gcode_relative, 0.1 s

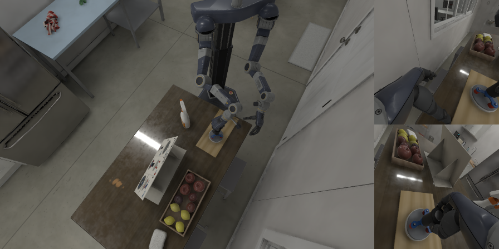R 638 -265 134, 1 0 -100, 17 -99 0, 17, tips 13 24 124, 18 67 125, 7 45 63, -10 42 57, -22 41 51. L 662 -53 134, -6 -61 -79, -99 -8 13, 96, tips 15 12 123, 21 -106 124, 4 -106 125, -13 -107 122, -28 -104 102. Base. Camera 1101 -508 1425, -40 4 -92, 22 97 -6

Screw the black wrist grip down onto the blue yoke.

T1 G91 G1 X0.0 Y0.0 Z0.0 A-0.3 B0.0 C-0.9 S1.9
